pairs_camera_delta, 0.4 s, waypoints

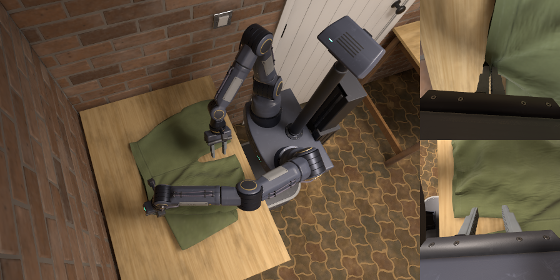R 38 59 1425, 5 81 58, -92 26 -30, 43. L -235 305 1361, -28 45 85, 89 -22 41, 3. Base. Camera 1448, 6 -39 -92

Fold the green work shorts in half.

R: position x=+67 y=+58 z=-7 rotation rx=-2.6 ry=+3.3 rz=-2.0 | L: position x=+0 y=+0 z=+0 rotation rx=-0.7 ry=-0.4 rz=+0.1 grip=-2 | base forward=+0 left=+0 turn_left=+0.0
